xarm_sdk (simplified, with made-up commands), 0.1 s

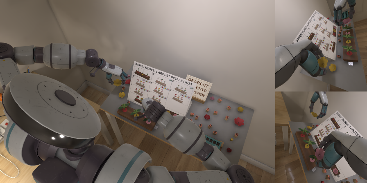R 471 -43 152, -1 -1 -100, 78 63 -1, 54, tips 21 21 153, 34 95 155, 9 95 154. L 585 249 167, 1 1 -100, -54 84 1, 51, tips 22 -23 154, 34 -94 155, 9 -94 155. Base. Camera -5 -331 1200, 46 33 -82, 49 -87 -8
right.set_servo_cartesian([471.3, -42.6, 151.6, -179.4, 0.1, 128.8])
right.set_gripper_position(383)
right.move_thumb(21.1, 20.9, 153.5)
right.move_index(33.9, 94.8, 154.6)
right.move_middle(8.8, 95.2, 154.4)
left.set_servo_cartesian([585.0, 248.7, 166.7, 179.7, 0.7, -147.2])
left.set_gripper_position(361)
left.move_thumb(21.7, -23.2, 153.8)
left.move_index(33.9, -94.1, 154.8)
left.move_middle(9.0, -94.2, 154.8)
base.move(0.0, 0.0, 0.0)

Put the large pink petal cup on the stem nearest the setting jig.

right.set_servo_cartesian([471.6, -42.0, 151.3, -179.3, 0.1, 128.8])
right.set_gripper_position(370)
right.move_thumb(21.0, 21.8, 153.4)
right.move_index(33.8, 94.8, 154.5)
left.set_servo_cartesian([585.0, 249.2, 164.8, 179.7, 0.4, -147.3])
left.set_gripper_position(348)
left.move_thumb(21.7, -24.0, 153.7)
left.move_index(33.8, -93.5, 154.7)
left.move_middle(9.0, -93.6, 154.7)
base.move(0.0, 0.1, 0.0)
